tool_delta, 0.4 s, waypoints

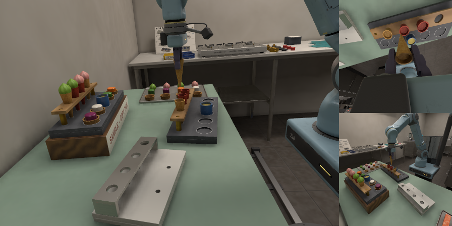R 15 126 699, 0 100 -1, 21 1 98, 31. Base. Camera 1186, -3 37 93, 100 8 0

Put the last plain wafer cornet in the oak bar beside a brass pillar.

R481605527499499498499 B500500500
